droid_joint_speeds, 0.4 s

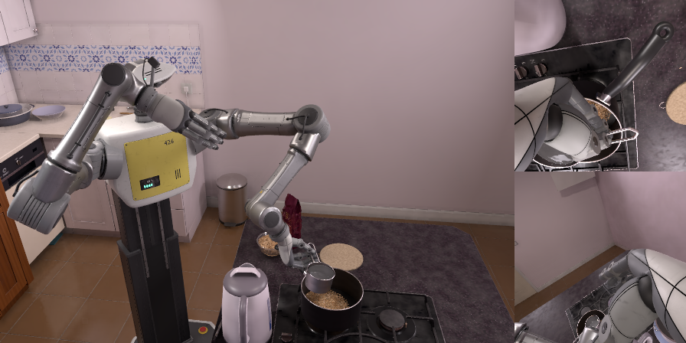R joints 88 49 -19 109 -97 91 -80, 484 -3 687, -3 78 -62, 100 -2 -7, 104, tips 9 -10 133, 25 112 135, 7 113 135, -11 113 131. L joints 94 51 -115 122 63 -81 -8, 585 288 210, 33 88 -35, -3 38 92, 0, tips 18 -45 133, 23 -51 135, 7 -54 134, -12 -60 132. Torso joints 915. Camera 1378 -501 1084, -72 52 -46, 60 80 -2

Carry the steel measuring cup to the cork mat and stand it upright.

[0.00, 0.00, 0.00, 0.00, 0.00, 0.00, 0.00, 0.00, 0.000, 0.000, 0.000, 0.000, 0.000, 0.000, 0.000, 0.000, 0.000, 0.000, 0.000, 0.000, -0.04, 0.16, 0.10, -0.01, 0.11, 0.27, -0.19, 1.00, -0.002, 0.002, 0.002, 0.000, 0.000, 0.000, -0.001, -0.002, 0.000, 0.000, 0.000, 0.000, 0.000]
